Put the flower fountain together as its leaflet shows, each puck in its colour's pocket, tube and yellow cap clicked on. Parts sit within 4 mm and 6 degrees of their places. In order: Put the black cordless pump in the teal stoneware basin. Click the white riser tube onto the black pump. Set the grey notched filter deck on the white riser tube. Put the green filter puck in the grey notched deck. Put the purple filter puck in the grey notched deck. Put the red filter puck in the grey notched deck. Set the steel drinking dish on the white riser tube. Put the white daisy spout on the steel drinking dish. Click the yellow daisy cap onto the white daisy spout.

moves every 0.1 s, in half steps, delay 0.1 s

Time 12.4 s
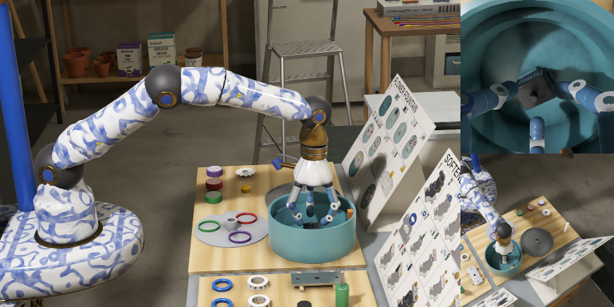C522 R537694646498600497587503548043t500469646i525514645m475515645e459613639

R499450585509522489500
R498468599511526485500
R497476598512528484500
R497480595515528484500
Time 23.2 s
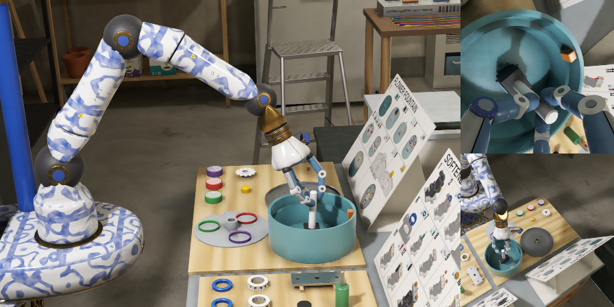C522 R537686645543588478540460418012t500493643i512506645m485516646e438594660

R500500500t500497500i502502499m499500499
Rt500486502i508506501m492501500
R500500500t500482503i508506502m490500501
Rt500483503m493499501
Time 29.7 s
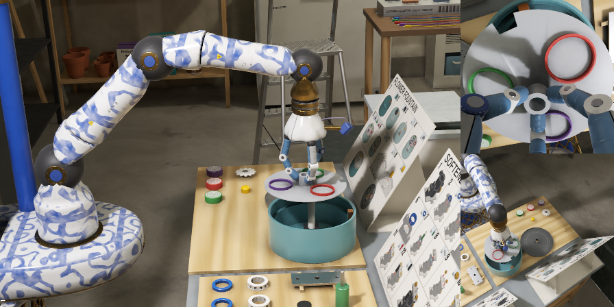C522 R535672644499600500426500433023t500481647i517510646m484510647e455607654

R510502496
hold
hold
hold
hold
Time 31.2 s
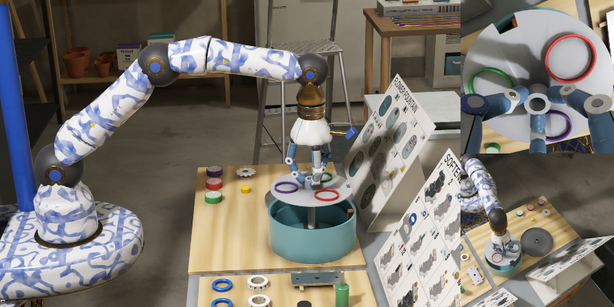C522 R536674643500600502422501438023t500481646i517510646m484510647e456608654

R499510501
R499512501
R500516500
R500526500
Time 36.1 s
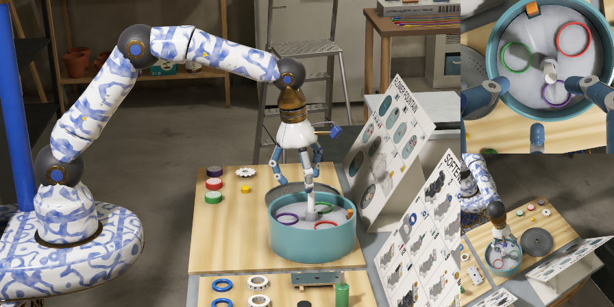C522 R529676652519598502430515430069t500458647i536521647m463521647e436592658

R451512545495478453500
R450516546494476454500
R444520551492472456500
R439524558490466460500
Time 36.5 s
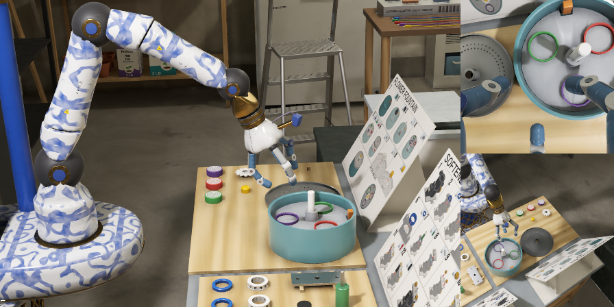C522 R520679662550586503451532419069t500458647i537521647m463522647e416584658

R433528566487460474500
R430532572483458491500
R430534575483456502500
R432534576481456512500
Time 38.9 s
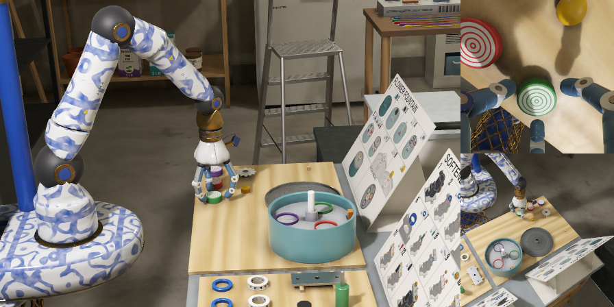C522 R479709705500600500528500404052t500467647i530518647m470517647e430591672

Rt500506500i495497500m506496500
Rt500506500i495497500m506496500
Rt500501499i495497500m502499499
Ri498499500
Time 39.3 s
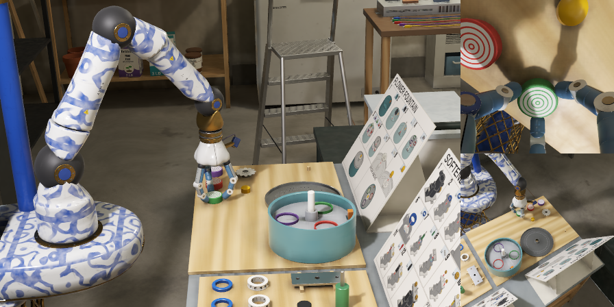C522 R479709705500600500528500404041t500472648i525515647m475515648e431591672

Rt500507498i495497498m508495497
Rt500511497i491494496m513492495
Rt500511497i490494496m513492495
hold
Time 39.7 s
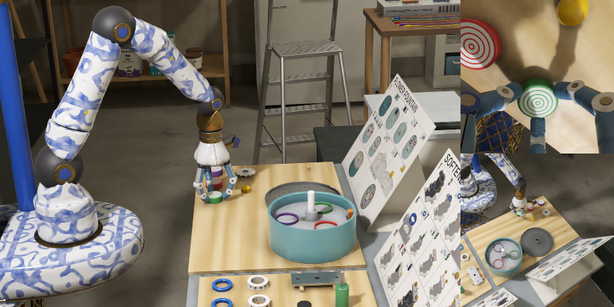C522 R479709705500600500528500404039t500473647i524514647m476515647e431591672

Rm512491495
Rt500509497
hold
R501496499
R506478495
R516458488
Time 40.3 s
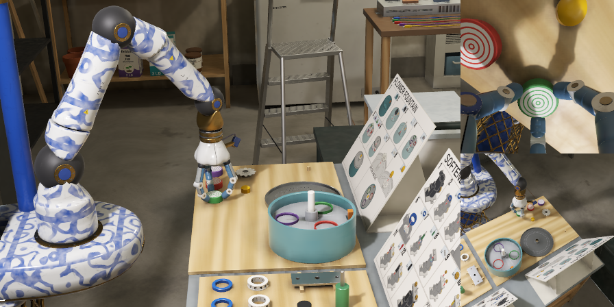C522 R480706705500600500528500404039t500474647i524514647m476515647e430591672

R538448471
R560446456500502500500
R573450444500504500500
R576456441500504500500t500510496i488494495m512490495
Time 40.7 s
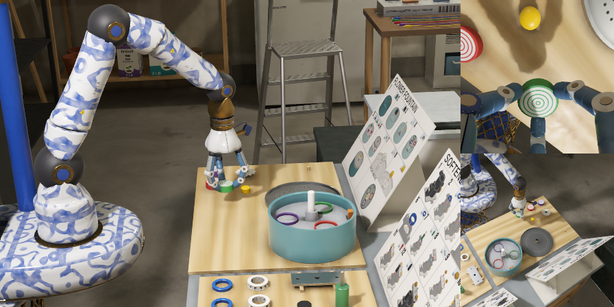C522 R491696696500600500527500404039t500474647i524514647m476515647e429590667

R578462440500504500500t500512496i487493494m514489494
R579466441500504500500t500513495i485493493m515489493
R581466440500504500500t500511496i488494495m514490494
R581468440499504499500t500510496i490495496m512491495
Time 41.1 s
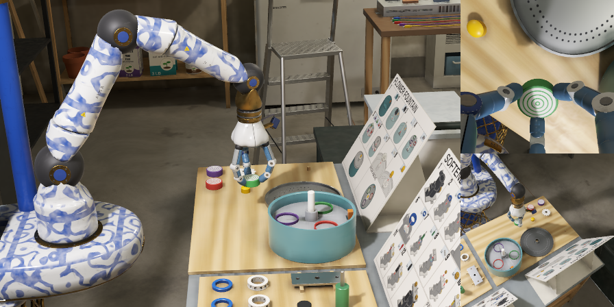C522 R508688683499600501524501403038t500474647i523514646m476514647e437593664

R579472438499506499500
R579474438t500511496i489494495m514491494
R582474439500504500500t500512496i488493495m516490494
R582476439499504499500t500513495i487492494m516489493
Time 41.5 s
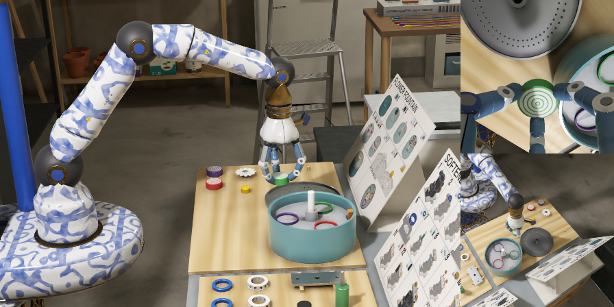C522 R525682670499600500520501402039t500474647i523514646m476514647e448600660

R581478437499504499500
R579480438i487492495
R563488453
R544494468500502497500
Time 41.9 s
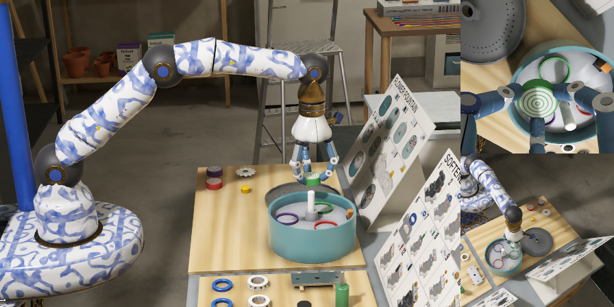C522 R541678657499600500519500402038t500474647i523514646m476514647e460613656

R523498484
Rt500511496i489494495m514491494
R500500500500500500500t500509497i491495496m512492495
R499498501i491495497
hold
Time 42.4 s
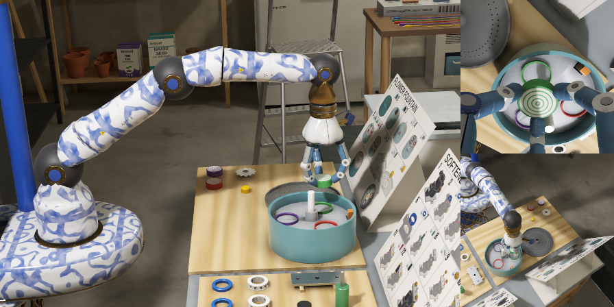C522 R544677655499600500518500402039t500474647i524514646m476514647e463617655

R500502500
R499512501
R499526501500500503500
R500538503
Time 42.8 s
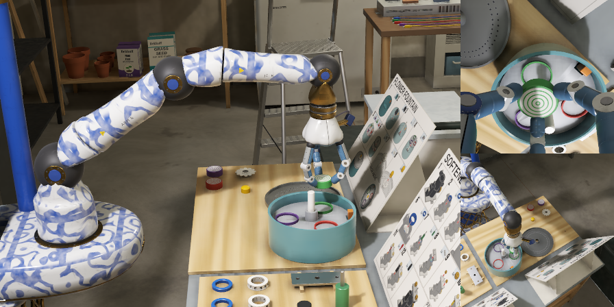C522 R544679655499600500518500402039t500474647i524514646m476514647e463617655

R501546501501500501500
R500542500501500501500
R499534499
R499526499
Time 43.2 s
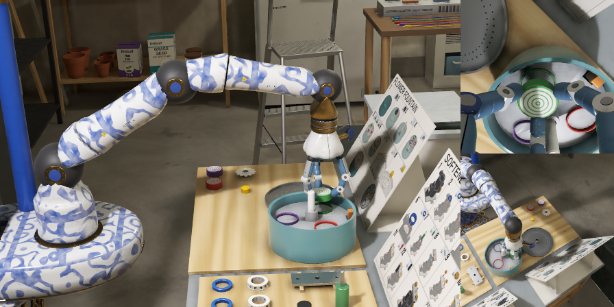C522 R544688656497600501518501402039t500474647i524514646m476514647e465619655

R500518500
R500512500
R500508500
R500508500
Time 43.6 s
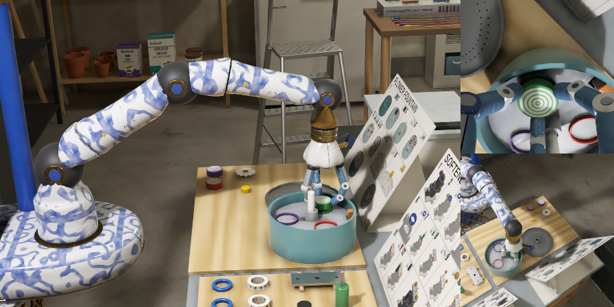C522 R544692656498600501518501402039t500474647i524514646m476514647e465619655

R500508500
hold
hold
hold
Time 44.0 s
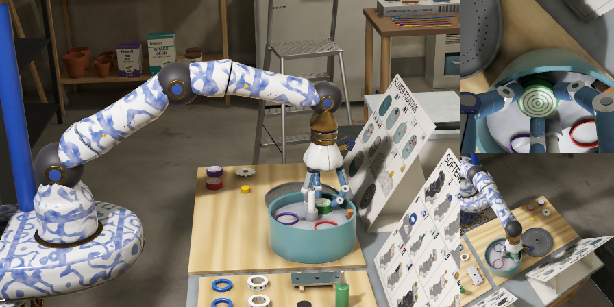C522 R544693656498600501518501402039t500474647i524514646m476514647e465620655

hold
Rt500505499i495497499m506496498
Rt500499500i499500500m501500500
Ri501500500m499500500
Rt500499500i501501500m499501500
Rt500498500i502501500m498501500
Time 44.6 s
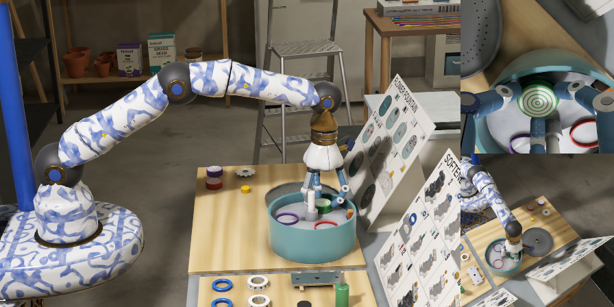C522 R544693656498600501518501402042t500472647i525515647m474515648e465620655

Rt500497500i502502500m498501500
hold
Ri500500499
hold
hold
hold
Rt500500499
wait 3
R500474500t500494500i505503500m495503499
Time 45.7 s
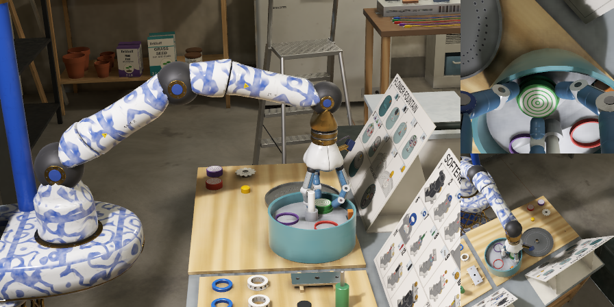C522 R544693656498600501518501402046t500469646i526516646m473516648e465620655

R499448501t500488501i510506501m490505499
R496424504500498500500m491505499
R490416512500498497500t500494500
R473442538501494486500i503501500m498501500
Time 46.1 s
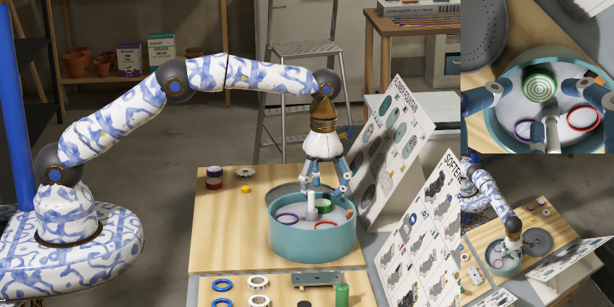C522 R543681656498600501519501402066t500458647i535521647m464521647e462616656

R455474560501490475500e412404513
R446494568502490466500e396404511
R449502563505490461500e395416509
R451508559506488459500
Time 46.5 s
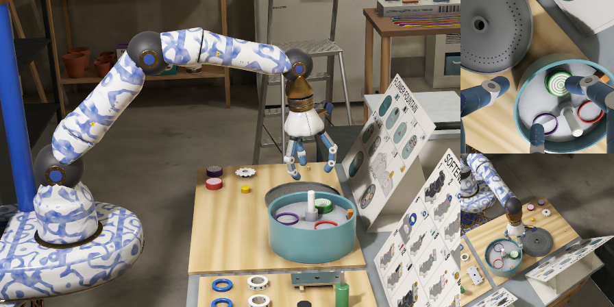C522 R535676669519598502525497403069t500458646i537521647m463521647e442596659

R452510557508488458500
R454514559508486455500
R451516562508484458500
R443518568507482464500
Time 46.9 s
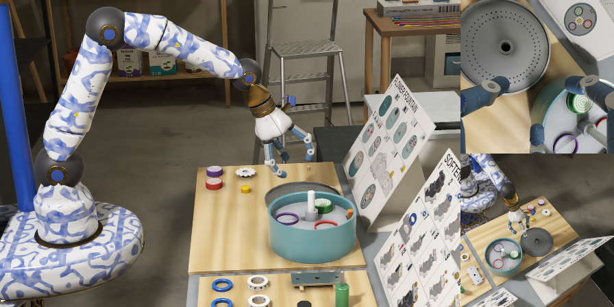C522 R526679682549587510533492406069t500458646i537521647m463521647e424587660

R441522575508480471500
R440524579505478485500
R441524581502476496500
R443524582500476500500
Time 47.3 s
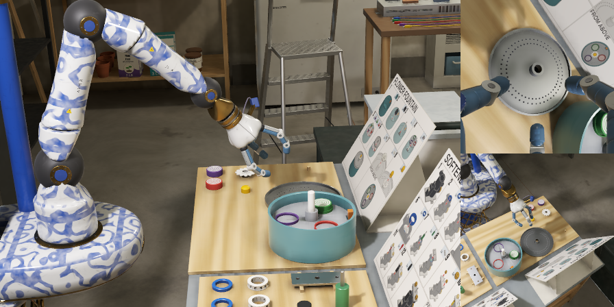C522 R514683698560577522545490411069t500458646i537521647m463521647e416584663

R443526582498476504500
R444528584494476514500
R447528581488478525500
R447528581479480536500
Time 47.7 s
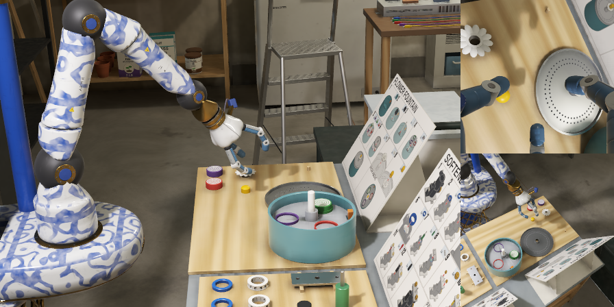C522 R501689716551581529561490421069t500458646i537521647m463521647e418585668

R450526578474480543500
R453526576471482545500
R456528573470484544500e567544558
R453534576471486537500e564552567
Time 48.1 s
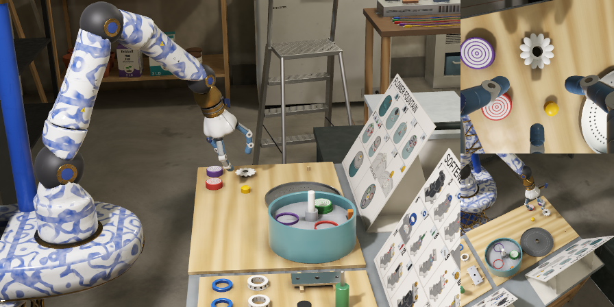C522 R490695733520597516573496432069t500458646i537521647m463521647e429592678

R453536576475488531500
R461532561482490519500
R471526540491492508500
R485512516
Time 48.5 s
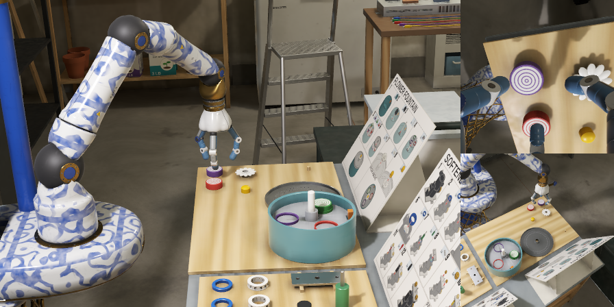C522 R480703747501600500579499438069t500458646i537521647m463521647e437602691

R495504507501500501500
R500500500
R501500499500500500500
Rt500503500i498499500m503499500
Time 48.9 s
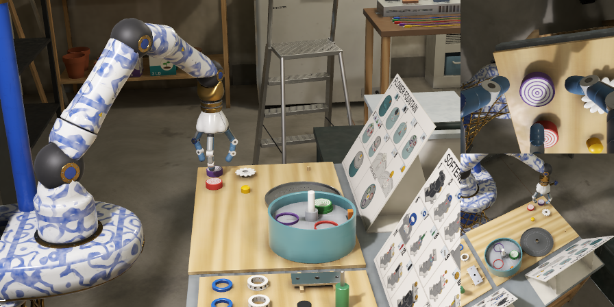C522 R479704748500600500579500439069t500458646i537521647m463521647e437602691

R500508500t500505500i496498500m505498500
R500518500t500505500i496498500m505497500
R501522501t500505500i496497500m504497500
R501520499t500505500i496497500m504497500
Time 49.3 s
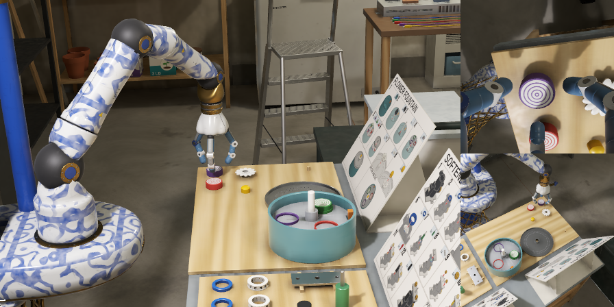C522 R479706748500600500579500439060t500462647i534519647m467519647e438603692

R501514499t500505500i495497500m505497500
R500508500t500505500i495498500m505497500
R500504500t500505500i495498500m505497500
Rt500505500i495498500m505497500
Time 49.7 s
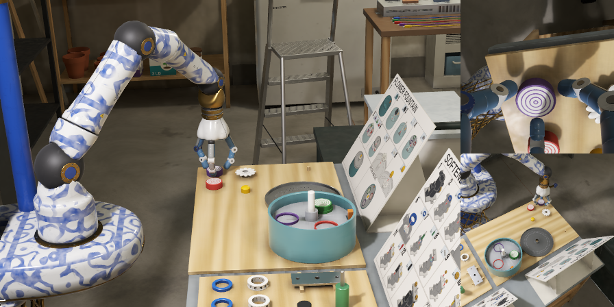C522 R479709748500600500579500439048t500469647i528516647m473516647e438604693

Rt500505500i496497500m505497500
Rt500499500i496497500m501500500
Rt500499500i496497500
Rt500504499i496498499m505496498
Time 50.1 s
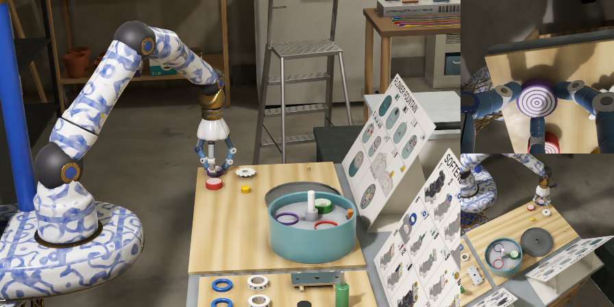C522 R480709748500600500579500439042t500470647i524514647m475515647e438604693

Rt500510497i492496497m511493496
Rt500514495i487493494m516491493
Rt500509497i491495496m511493496
hold
hold
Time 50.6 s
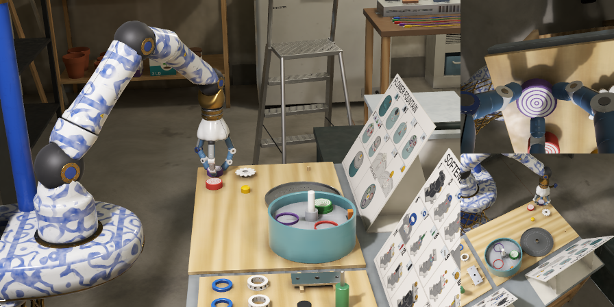C522 R480709748500600500579500439039t500472646i523513647m476514647e438604693

R503478492500496500500
R509458478500492500500
R521450449500486500500
R532452422500478500500
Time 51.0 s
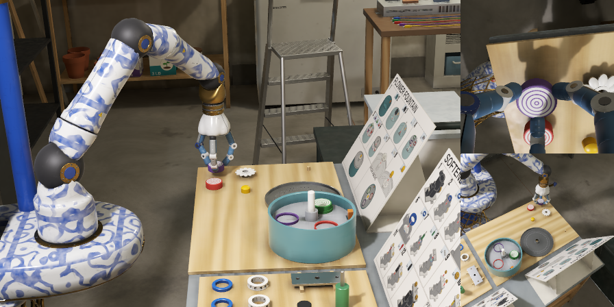C522 R482702743500600500583500444039t500472646i523513647m476514647e437600688

R539456410501470501500t500509497i490495496m511492495
R541462406501466501500t500510497i489494496m513491495
R540468407499464501500t500511497i488493495m514490494
R539470410497464500500t500512496i487493494m515490493
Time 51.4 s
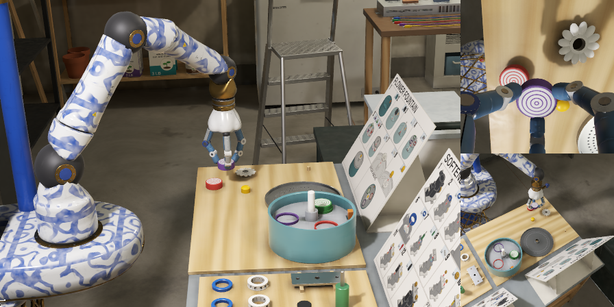C522 R490694723500600501594500466039t500472647i523513646m476514647e436595675

R538474414499464499500
R536476415500464500500
R535476417499462501500m514490494
R535478417499462501500
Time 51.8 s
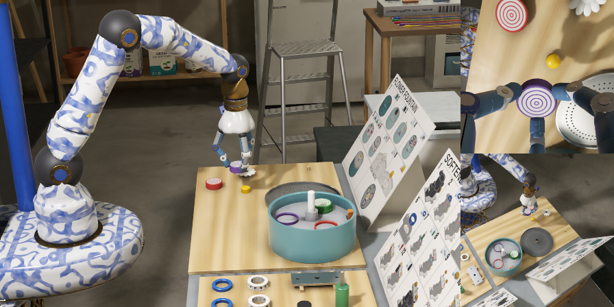C522 R498688704500600500600500492038t500472647i523513646m476514647e435592666

R535480417500462500500
R535480417500464500500
R536480418499464499500
R535482417499462499500
